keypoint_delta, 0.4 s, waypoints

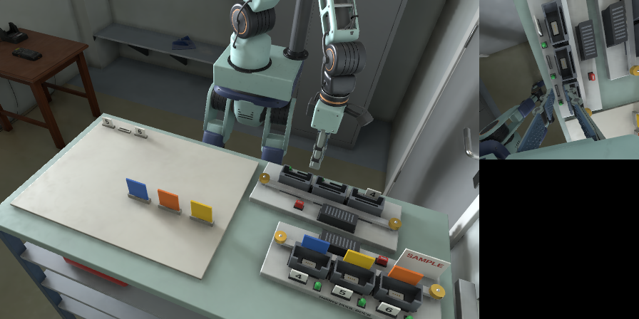R 231 621 656, 0 100 -1, -40 -1 -92, 26. Base. Camera 1616, 3 70 72, 100 -5 0

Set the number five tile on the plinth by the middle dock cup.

R360500551500499503501500502 B500500500
